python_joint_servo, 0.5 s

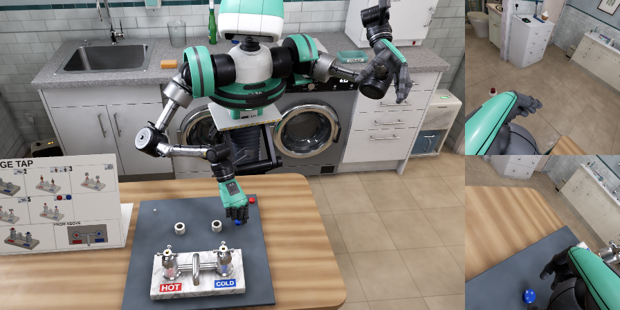R joints 26 44 -28 119 34 -78 29, 485 -186 54, 0 0 -100, 98 20 0, 25, tips 15 19 124, 15 74 125, 6 43 74, -10 40 66, -21 39 59. L joints 84 41 -26 107 57 -107 102, 525 192 480, 43 -65 -63, -72 -67 19, 96, tips 15 12 123, 21 -106 124, 4 -106 125, -13 -107 122, -28 -104 102. Torso joints 290. Base. Camera 1210 -414 923, -75 22 -63, 28 96 -1
right.servo_j([0.446, 0.766, -0.482, 2.073, 0.592, -1.355, 0.509])
right.gripper.move(0.025)
right.move_thumb(0.015, 0.019, 0.124)
right.move_index(0.015, 0.074, 0.125)
right.move_middle(0.006, 0.043, 0.074)
right.move_ring(-0.010, 0.040, 0.066)
right.move_little(-0.021, 0.039, 0.059)
left.servo_j([1.461, 0.715, -0.449, 1.865, 0.988, -1.866, 1.789])
left.gripper.move(0.096)
left.move_thumb(0.015, 0.012, 0.123)
left.move_index(0.021, -0.106, 0.124)
left.move_middle(0.004, -0.106, 0.125)
left.move_ring(-0.013, -0.107, 0.122)
left.move_little(-0.028, -0.104, 0.102)
torso.move(0.290)
base.move(0.000, 0.000, 0.000)

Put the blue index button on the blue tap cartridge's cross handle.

right.servo_j([0.392, 0.765, -0.497, 2.040, 0.552, -1.275, 0.506])
right.gripper.move(0.015)
right.move_thumb(0.015, 0.026, 0.124)
right.move_index(0.015, 0.068, 0.125)
